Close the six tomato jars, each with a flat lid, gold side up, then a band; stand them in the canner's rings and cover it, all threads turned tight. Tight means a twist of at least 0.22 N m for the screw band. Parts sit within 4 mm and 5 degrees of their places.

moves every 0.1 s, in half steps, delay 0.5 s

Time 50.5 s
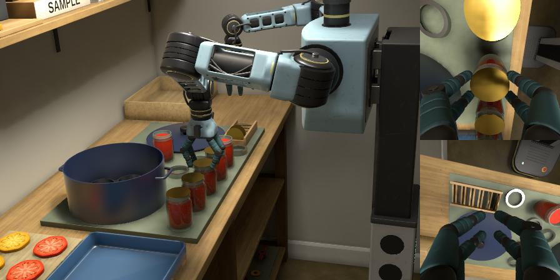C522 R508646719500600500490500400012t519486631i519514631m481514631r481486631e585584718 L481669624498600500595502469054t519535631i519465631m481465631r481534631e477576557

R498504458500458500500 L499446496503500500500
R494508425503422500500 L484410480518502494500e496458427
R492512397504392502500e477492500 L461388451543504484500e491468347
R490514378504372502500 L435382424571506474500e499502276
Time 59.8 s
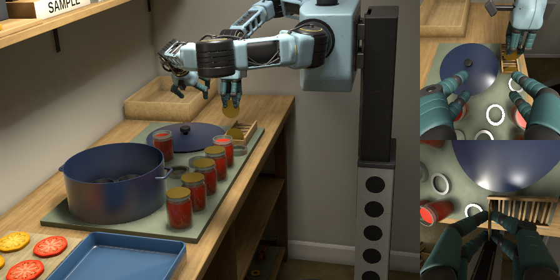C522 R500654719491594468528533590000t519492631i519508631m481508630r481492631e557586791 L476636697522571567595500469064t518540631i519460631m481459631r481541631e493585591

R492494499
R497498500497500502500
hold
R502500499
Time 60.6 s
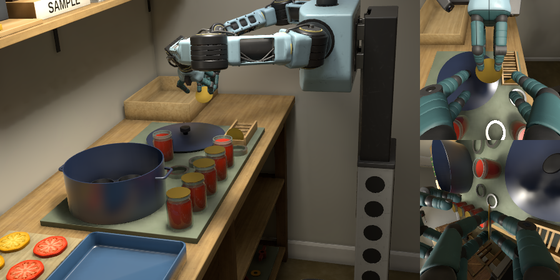C522 R483644719478571433522571567000t519492631i519508631m481508630r481492631e561595793 L479636705522571567595500469064t518540631i519460631m481459631r481541631e491583596

L514548547
L516546546
L514536537
L510524523501498502500
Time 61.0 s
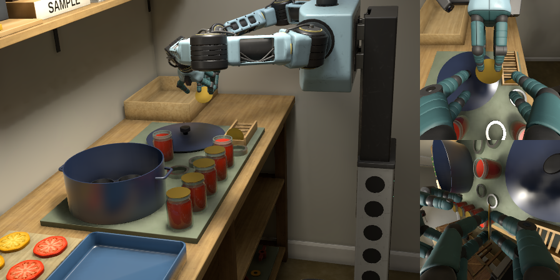C522 R483644719478571433522571567000t519492631i519508631m481508630r481492631e561595793 L479638707522570568595500469064t518540631i519460631m481459631r481541631e490584597

L506512511
hold
hold
hold
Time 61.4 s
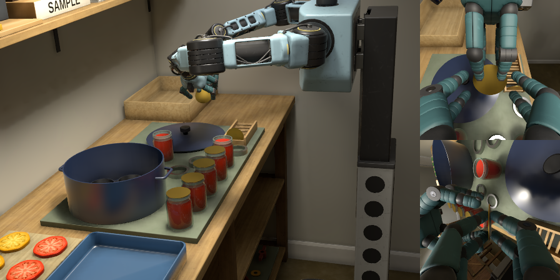C522 R483644719478571433522571567000t519492631i519508631m481508630r481492631e561595793 L481645714523569569595500469064t518540631i519460631m481459631r481541631e488588604

hold
hold
L503498498500502500500t500495500i500505500m500505500r500495500
hold
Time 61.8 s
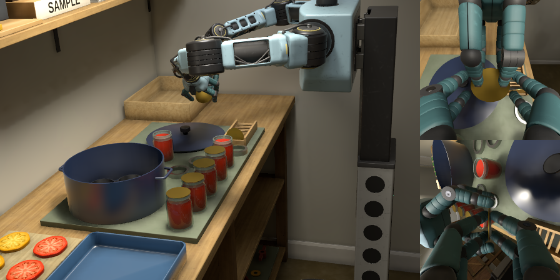C522 R483644719478571433522571567000t519492631i519508631m481508630r481492631e561595793 L481647715522568570595500470064t518540631i519460631m481459631r481541631e488589605

Lt500495500i500505500m500505500
Lt500495500i500505500m500505500r500495500
L503498498t500495500i500505500m500505500r500495500
Lt500499500i500501500m500501500r500499500
Lt500498500i500503500m500503500r500497500
hold
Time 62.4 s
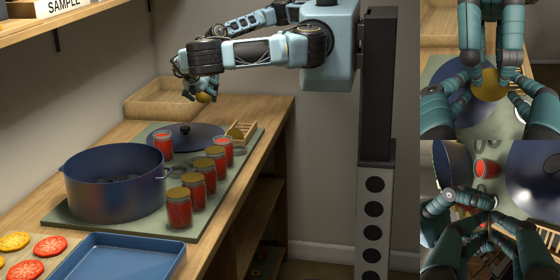C522 R483644719478571433522571567000t519492631i519508631m481508630r481492631e561595793 L482647715522569569595500469056t518536631i519464631m481463631r481537631e488589605

L502498499i500504500m500504500r500497500
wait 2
Rt500504498i500493497m500494497r500506497 Lt500498500
Rt500499500i500501500m500501500r500499500
Rt500498500i500502500m500502500r500498500
Rt500496500i500504500m500504500r500496500
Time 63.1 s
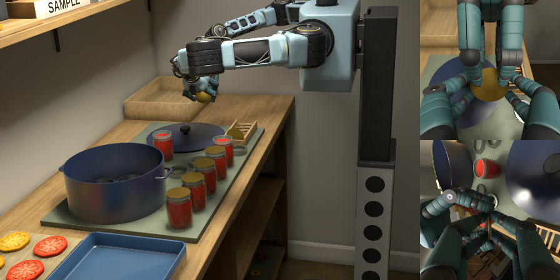C522 R483644719478571433522571567003t519490631i519509631m481509631r481490631e561595793 L482646715522569569595500469050t518533631i519467631m481467631r481533631e488589605

Rt500496500i500504500m500504500r500496500
hold
Rt500498500i500503500
Rm500502500r500498500
R506488508t500499500
R512468528
R525452544506500498500
R541448552516500495500
R556476529535500490500 L488504489490500503500
R570526488556500481500e481454492 L461510470473500508500e498470517
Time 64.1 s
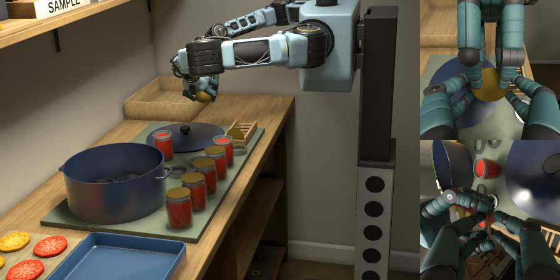C522 R483644719478571433522571567011t519487631i519514631m481513631r481487631e561595794 L482646715522568569595500469050t518533631i519467631m481467631r481533631e488589605

R577568452571500477500 L427520446453500514500e496454537
R579592432580500475500 L395528425435500521500e496442557
R573590434577500478500 L376534412420500525500
R561576444565500482500 L367536406414500527500
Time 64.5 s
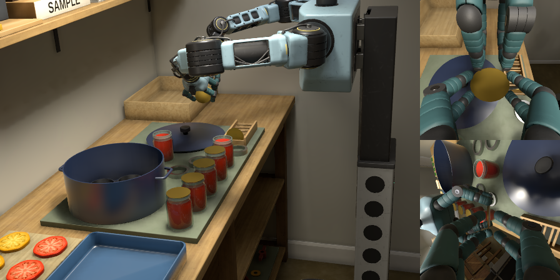C522 R488637727480576438523565572011t519486631i519514631m481514631r481486631e567591796 L481647715522569569595500469050t518533631i519467631m481467631r481533631e488589605

R544552462546500487500 L378530413419498526500
R527528479525500493500 L398524426430498525500
L428516448448498518500
L461508470
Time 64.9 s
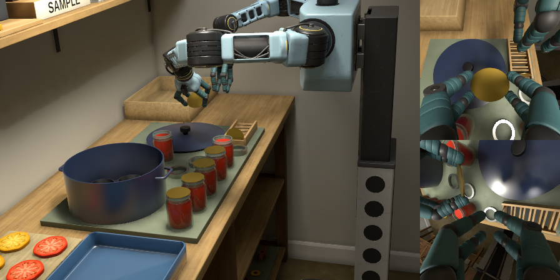C522 R499649720490594468529533590012t519486631i519514631m481514631r481486631e555584790 L469651706517585549595500468050t518533631i519467631m481467631r481533631e487581612

hold
L496500495495500504500
hold
hold
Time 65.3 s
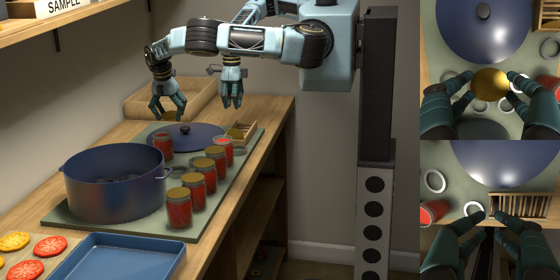C522 R506657714498600493531507595012t519486631i519514631m481514631r481486631e545582782 L448657691503600506595499469050t518533631i519467631m481467631r481533631e487579626

hold
hold
R505520506496500501500 L504530502
R507542509492500503500 L504558502e499530521
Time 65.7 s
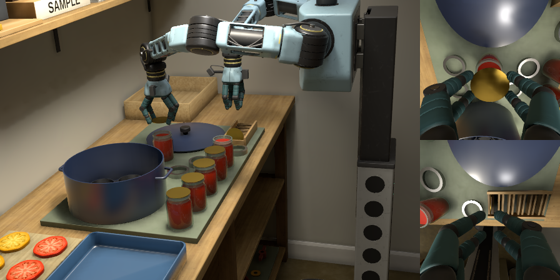C522 R506657714498600493531507595012t519486631i519514631m481514631r481486631e545582782 L446657689501600500595499469050t518533631i519467631m481467631r481533631e488580629

R505572506 L504570502
R502590499 L502556503
R501594494 L503534500
R501586492
R501568492
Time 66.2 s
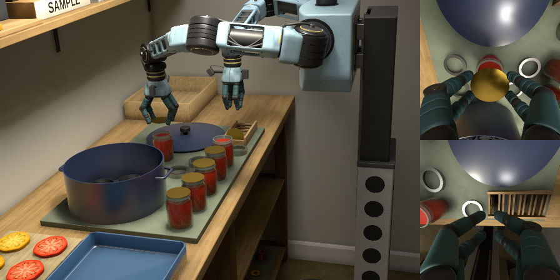C522 R507659715498600492531508595012t519486631i519514631m481514631r481486631e545584783 L446659690500600500595500469050t518533631i519467631m481467631r481533631e488582630

R502552493
R502532496
hold
R502504499
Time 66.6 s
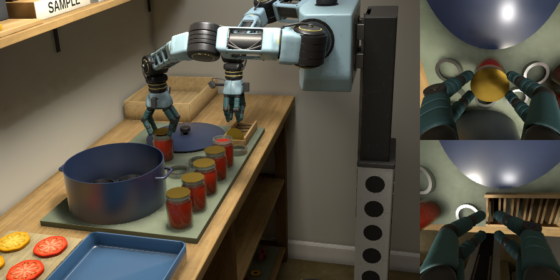C522 R507673715497599490530510595012t519486631i519514631m481514631r481486631e544591782 L446668690500600500595499469050t518533631i519467631m481467631r481533631e488585632

hold
hold
hold
Rt500504500i500495500m500496500r500504500 Lm500502500
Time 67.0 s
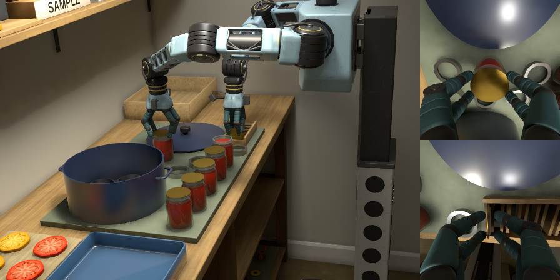C522 R506682714497599490530511595012t519486631i519514631m481514631r481486631e542595780 L446669690500600500595500469050t518533631i519467631m481466631r481533631e488585632

Lt500499500i500501500m500501500r500499500
Rt500504500i500495500m500496500r500504500 Lt500501500i500499500m500499500r500501500
Rt500505500i500495500m500496500r500505500 Lt500504500i500497500m500497500r500504500
Ri500495500m500496500 Lt500506500i500495500m500495500r500506500
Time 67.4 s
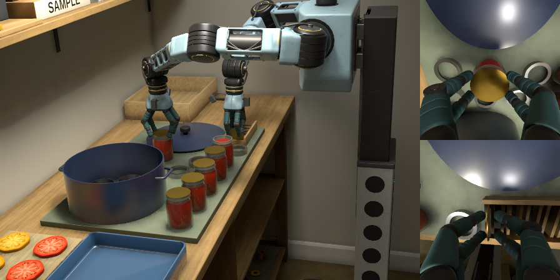C522 R506682714496599490530511595012t519486631i519514631m481514631r481486631e542595780 L446669690500600500595500469050t518533631i519467631m481466631r481533631e488585632

Rt500499500i500495500m500496500r500505500 Lt500507500i500493500m500493500r500507500
Rt500501500i500498499m500499500r500501500
Rt500505498i500493497m500495498r500506498 Li500497500m500497500
Rt500509496i500490494m500491495r500511494 Lm500500499
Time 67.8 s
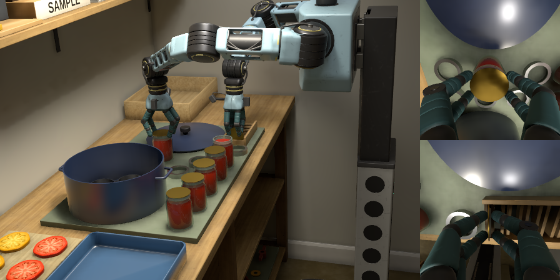C522 R506682714496599490530511595002t519490631i519509631m481510631r481490631e542595780 L446669690500600500595500469052t518534631i519465631m481464631r481534631e488585632

Rt500510495i500487493m500488494r500514493
Rt500509496i500487493 Lm500501500
Rr500512494
hold
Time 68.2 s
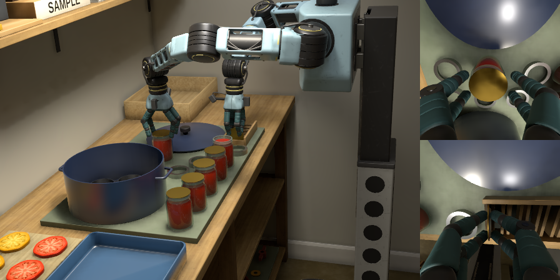C522 R506681714496599490530511595001t519491631i519508632m481509631r481491632e542595780 L446669690500600500595500469065t518540631i519459632m481458632r481540631e488585632

hold
R502492499 L503492500
R500462500497500500500e505480506 L504468499
R494426502493500501500e515460519 L510438503504500499500
R471392508473500508500 L534410511521500494500
R443372515451500516500 L560396521538500487500
R415368521428500522500 L590400533558500482500e501464392
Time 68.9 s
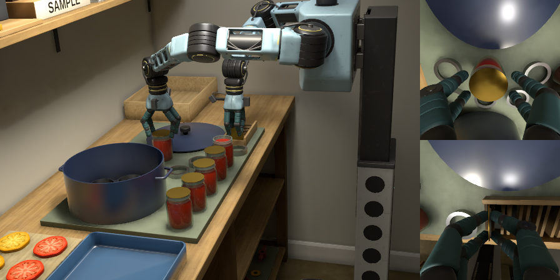C522 R506681714496599490530511595000t519492631i519507631m481508630r481492631e542595780 L446668690500600500595500469065t518540631i519459632m481459631r481540631e488585632

R400372528416500526500 L609410544571500477500e507486377
R403392529420500525500 L620420548579500473500e510512380
R416414526433502525500 L620426548580500472500e515530386
R445446518457502516500 L604436540571500477500
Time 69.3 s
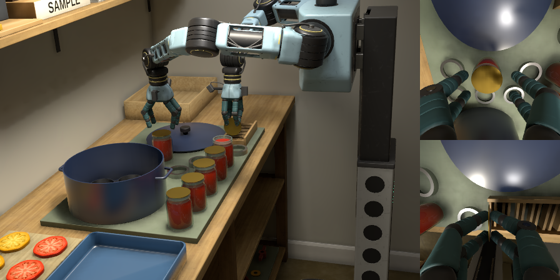C522 R501664715492596474530527592000t519492631i519507631m481508630r481492631e548589786 L451655693504599512595500469065t518540631i519459632m481459631r481540631e487579625

R472470510 L583450531556500481500
L553468519536500487500
L529484510
R500500500
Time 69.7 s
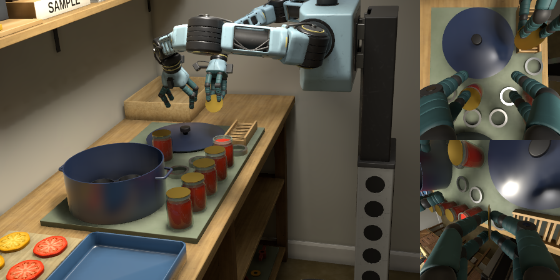C522 R487648718482578440524563574000t519492631i519507631m481508630r481492631e560593793 L468643700514587547595501469065t518540631i519459632m481460631r481540631e489578605

R500500500498500501500
R502500499
hold
hold
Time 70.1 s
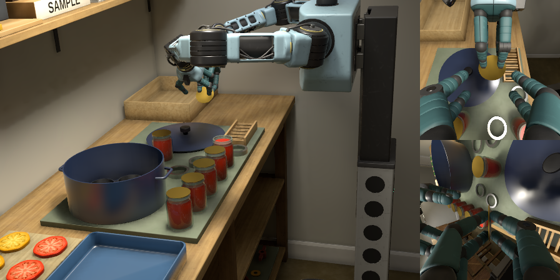C522 R483644719479571433522570568000t519492631i519507631m481508630r481492631e561594793 L479636705521572567595500470065t518540631i519459632m481460631r481540631e491582597

hold
hold
R503500498
hold
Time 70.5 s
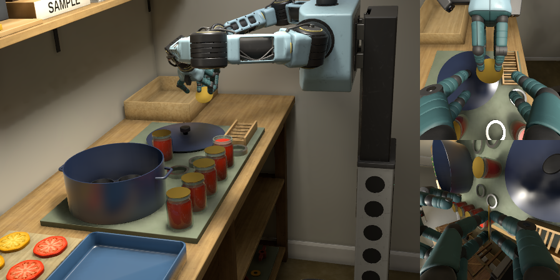C522 R483645719478571432522571567000t519492631i519507631m481508630r481492631e561595793 L479636705521571567595500470065t518540631i519459632m481460631r481540631e491582596

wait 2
R502498499 L508516514503500500500
L515532529506498501500
L518548542
L519548546
L517542540501500502500
L514530530
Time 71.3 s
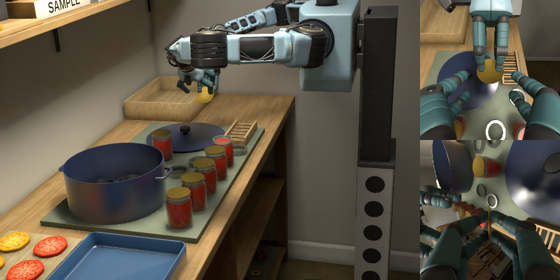C522 R483645719478570432522571567000t519492631i519507631m481508630r481492631e561595793 L479636705521571567595500470065t518540631i519459632m481460631r481540631e490583597

L508518517
hold
hold
hold
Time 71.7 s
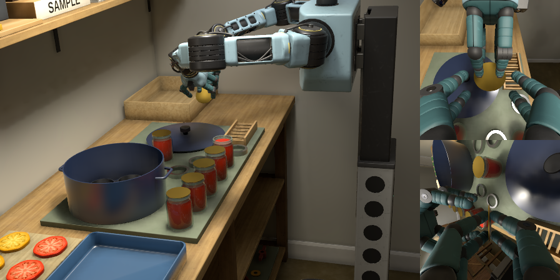C522 R483645719478571433522571567000t519492631i519507631m481508630r481492631e561595793 L481644712521570569595501470065t518540631i519459632m481460631r481540631e488586603

hold
hold
L502498499t500495500i500510500m500505500r500495500
L502498499499500498500
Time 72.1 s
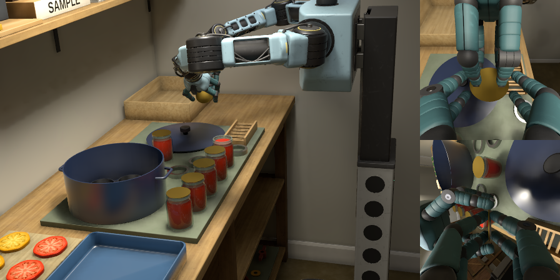C522 R483645719478570432522571567000t519492631i519507631m481508630r481492631e561595793 L482647715521570569595501470065t518540631i519459632m481460631r481540631e488587605

Li500504500
L502498499t500495500i500504500m500505500r500495500
Lt500495500i500501500m500505500r500495500
Lt500499500m500501500r500499500
Lt500499499i500504499m500503499r500497499
Li500505499
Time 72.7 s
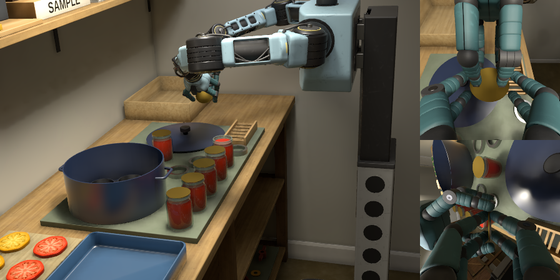C522 R483645719478570432522571567000t519492631i519507631m481508630r481492631e561595793 L482647715521570569595501470054t518536631i519466632m481463631r481537631e488587605

Lt500497500m500504499r500496499
hold
hold
hold
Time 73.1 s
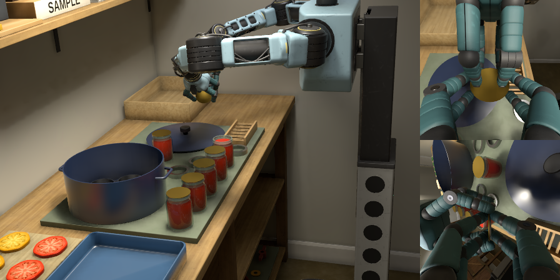C522 R483645719478570432522571567000t519492631i519507631m481508630r481492631e561595793 L482647715521570568595500470050t518533631i519467631m481466631r481534631e488587605

hold
L502498496
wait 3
Rt500506498i500490496m500491496r500509496
Rt500502500i500497499m500497499r500503499
Rt500499500i500501500m500501500r500499500
Rt500497500i500503500m500503500r500497500
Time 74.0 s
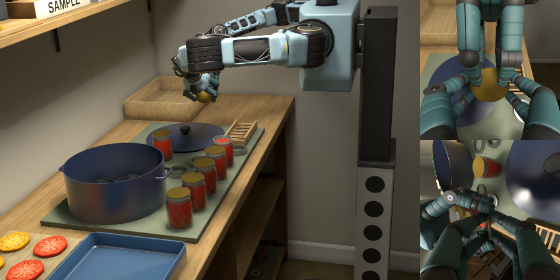C522 R483645719478570432522571567000t519492631i519507631m481508630r481492631e561595793 L482647715521570568595500470049t518533631i519467631m481467631r481533631e488587605

Rt500495500i500505500m500505500r500495500
hold
Rt500498500m500503500
Rt500499500i500502500
R504496502i500502500m500501500r500499500
R511476524502500499500t500499500
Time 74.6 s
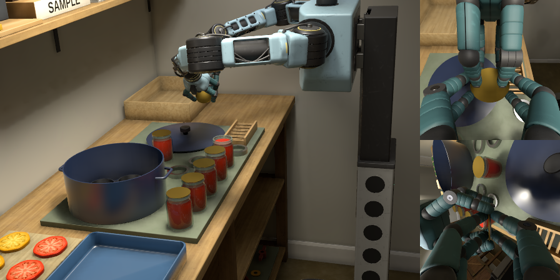C522 R483645719478570432522571567005t519489631i519510631m481510631r481489631e561595793 L482647715521570568595500470049t518533631i519467631m481467631r481533631e488587605

R519456553504500499500m500501500
R535452592515500496500
R547464624525500493500 L505500496498500501500
R557486646537500489500 L510504474488500504500e502474499
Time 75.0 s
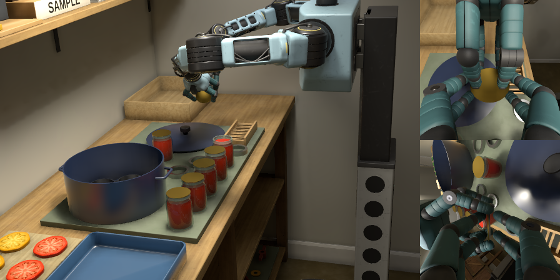C522 R483644719478570432522571567011t519486631i519513631m481513631r481486631e561595793 L482647715521570568595500470049t518533631i519467631m481467631r481533631e488587605

R561504654544500485500 L519510447473500508500
R563516657548500483500 L528516414457500514500
R562520655550500483500 L535522390444498516500
R561522658552500482500 L541526375437500520500
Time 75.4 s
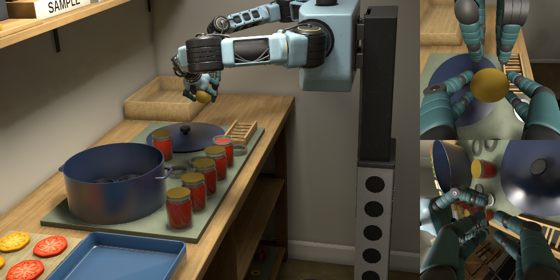C522 R487638731479575437523566571012t519486631i519514631m481514631r481486631e569592797 L482647715521570568595500470049t518533631i519467631m481467631r481533631e488587605

R561522658552500482500 L542528370434500519500e522418503
R561522658552500482500 L542530367431500519500e518438504
R559522652550500483500 L541530371434500519500e513458507
R554518633544500485500 L535524390442500518500e505484506
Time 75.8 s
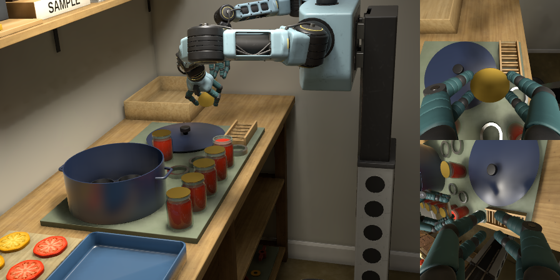C522 R497640757485589457527545585012t519486631i519514631m481514631r481486631e580589799 L486649703516583554595501470049t518533631i519467631m481467631r481533631e489577603

R543514606537500489500 L527518412454500513500e499500506
R528508567525500493500 L518512445471500508500e497506505
hold
L504502489
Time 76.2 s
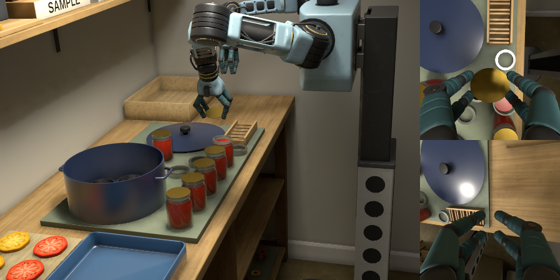C522 R507644783494598483530518594012t519486631i519514631m481514631r481486631e587588800 L492655682506598521595500470049t518533631i519467631m481467631r481533631e493567602

R503500500503500498500
hold
hold
hold
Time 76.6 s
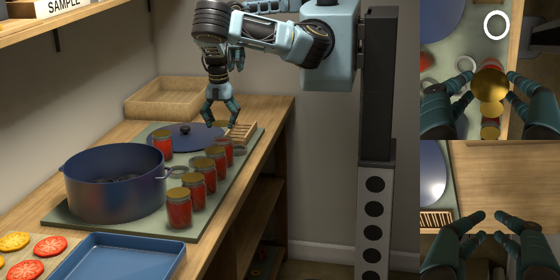C522 R513646798499600499531502595012t519486631i519514631m481514631r481486631e590589800 L495657670500600501595500470049t518533631i519467631m481467631r481533631e493566602

L502532499502500499500
L503560500503500498500e483542508
L502572499e481556508
L503558498e484550500
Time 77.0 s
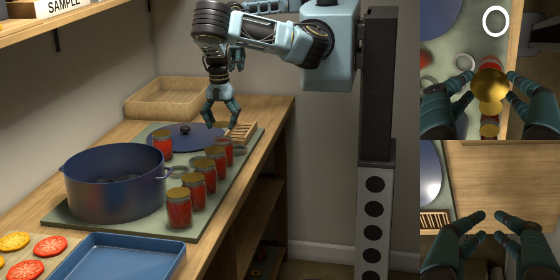C522 R513647798500600500531500595012t519486631i519514631m481514631r481486631e590589800 L495657670500600500595500470049t518533631i519467631m481467631r481533631e493566602

L502534496
hold
L503504498
hold
L502500499
